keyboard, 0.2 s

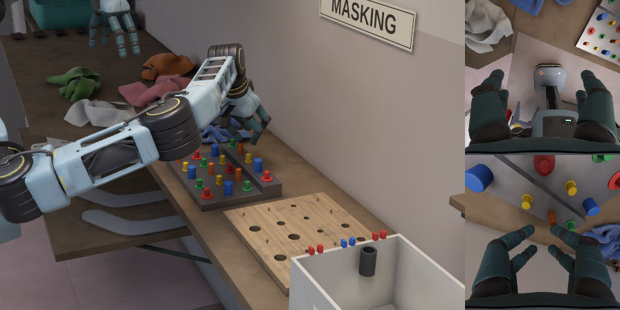R 39 580 1464, 24 90 37, -84 0 55, 22, tips 19 -19 131, 19 19 131, -19 17 130, -19 -17 130. L -280 395 1555, 0 100 0, 67 0 -74, 112, tips 19 66 131, 19 -66 131, -19 -66 131, -19 66 131. Base. Camera 667, 0 40 92, 100 0 0

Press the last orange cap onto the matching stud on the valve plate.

R> f11 w2 x1 thumb 0 0 1
